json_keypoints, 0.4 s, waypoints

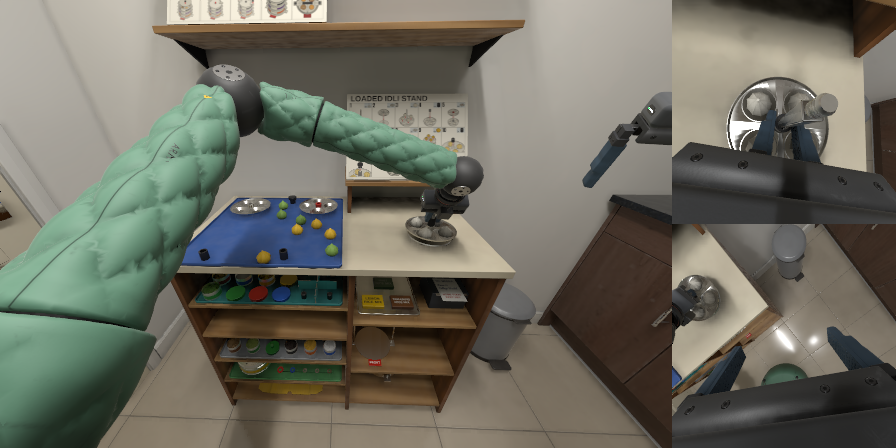R 571 -361 281, 33 -9 -94, -26 -97 0, 110. L 817 -131 69, 57 6 -82, 10 -99 0, 22. Base. Camera 149 17 397, 85 21 -49, 23 -97 -1
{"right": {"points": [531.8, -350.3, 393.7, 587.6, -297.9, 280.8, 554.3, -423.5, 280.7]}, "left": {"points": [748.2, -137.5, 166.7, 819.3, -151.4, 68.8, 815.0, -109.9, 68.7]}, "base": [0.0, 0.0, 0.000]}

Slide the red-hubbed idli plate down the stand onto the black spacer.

{"right": {"points": [532.0, -350.2, 393.5, 587.9, -297.9, 280.6, 554.5, -423.5, 280.6]}, "left": {"points": [744.0, -137.6, 178.7, 816.0, -159.2, 80.9, 810.2, -102.8, 80.7]}}
